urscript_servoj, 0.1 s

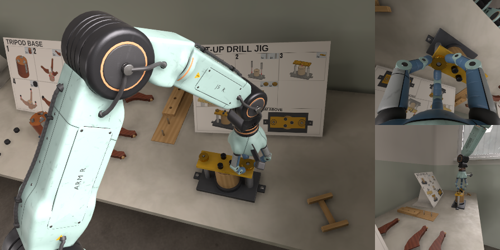R joints 32 30 107 7 36 -129, 390 -259 129, 0 -1 -100, -3 100 -1, 30, tips 0 -21 147, 23 13 147, -19 11 146. Torso joints 268. Base. Camera -102 -388 904, 57 33 -75, 32 -93 -17
servoj([0.5605, 0.5243, 1.8668, 0.1259, 0.6256, -2.2598])
rq_move(201)
set_thumb([0.000, -0.021, 0.147])
set_index([0.023, 0.013, 0.147])
set_middle([-0.019, 0.011, 0.146])
set_torso([0.268])
set_base([0.000, 0.000, 0.0000])

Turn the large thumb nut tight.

servoj([0.5587, 0.5188, 1.8780, 0.1264, 0.6129, -1.8139])
rq_move(233)
set_thumb([0.000, -0.011, 0.142])
set_index([0.009, 0.006, 0.141])
set_middle([-0.006, 0.003, 0.140])
set_base([0.000, 0.000, 0.0001])
